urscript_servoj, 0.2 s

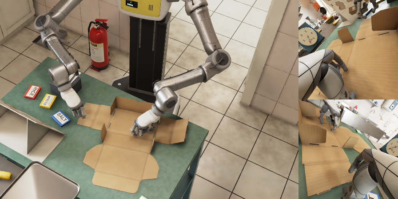R joints 43 41 -50 93 64 -48 1, 684 -128 840, -1 14 -99, 66 74 10, 22, tips 15 24 122, 17 77 123, 6 47 80, -11 43 72. L joints 42 45 -50 94 59 -52 1, 687 194 832, 1 0 -100, -69 72 0, 39, tips 13 -13 127, 16 -88 129, 6 -47 80, -11 -43 71. Torso joints 753. Base. Camera 1778 466 2362, -64 -15 -75, -28 96 5
servoj([0.7425, 0.7190, -0.8728, 1.6257, 1.1124, -0.8437, 0.0147]) # right
rq_move(201) # right
set_thumb([0.015, 0.024, 0.122]) # right
set_index([0.017, 0.077, 0.123]) # right
set_middle([0.006, 0.047, 0.080]) # right
set_ring([-0.011, 0.043, 0.072]) # right
servoj([0.7246, 0.7892, -0.8742, 1.6377, 1.0323, -0.9027, 0.0196]) # left
rq_move(160) # left
set_thumb([0.013, -0.013, 0.127]) # left
set_index([0.016, -0.088, 0.129]) # left
set_middle([0.006, -0.047, 0.080]) # left
set_ring([-0.011, -0.043, 0.071]) # left
set_torso([0.753])
set_base([0.000, 0.000, 0.0000])

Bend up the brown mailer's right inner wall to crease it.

servoj([0.7371, 0.6956, -0.8826, 1.5926, 1.0995, -0.8260, 0.0025]) # right
set_middle([0.006, 0.048, 0.080]) # right
servoj([0.7107, 0.7711, -0.8848, 1.6047, 1.0297, -0.8776, 0.0007]) # left
rq_move(197) # left
set_thumb([0.014, -0.022, 0.128]) # left
set_index([0.016, -0.090, 0.130]) # left
set_middle([0.007, -0.047, 0.080]) # left
set_ring([-0.010, -0.043, 0.072]) # left
set_torso([0.751])
set_base([0.000, 0.000, 0.0003])
